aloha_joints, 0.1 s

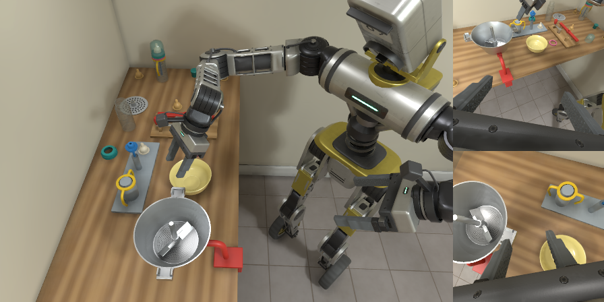R joints 75 47 -61 102 -122 94 56, 548 -245 235, 48 -9 -87, -17 -98 0, 55. L joints 56 61 -22 127 -72 78 -16, 369 142 351, 26 -74 -62, -96 -25 -10, 110. Torso joints 475. Camera 778 220 896, -42 -48 -77, -76 65 1
[0.971, 1.058, -0.390, 2.214, -1.253, 1.363, -0.281, 1.00, 1.316, 0.816, -1.070, 1.773, -2.130, 1.639, 0.976, 0.50, 0.475]

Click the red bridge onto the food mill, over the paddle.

[0.972, 1.058, -0.391, 2.215, -1.254, 1.363, -0.279, 1.00, 1.236, 0.966, -1.051, 1.909, -2.130, 1.636, 1.076, 0.50, 0.475]
